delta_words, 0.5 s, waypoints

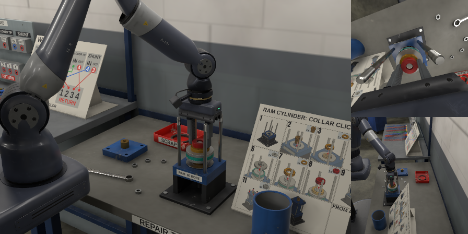R 61 498 1092, 1 100 0, -83 0 56, 41. Base. Camera 665, -1 36 93, 100 2 0

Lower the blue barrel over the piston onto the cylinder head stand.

R down 4 tipaway 0 close 14 B500500500
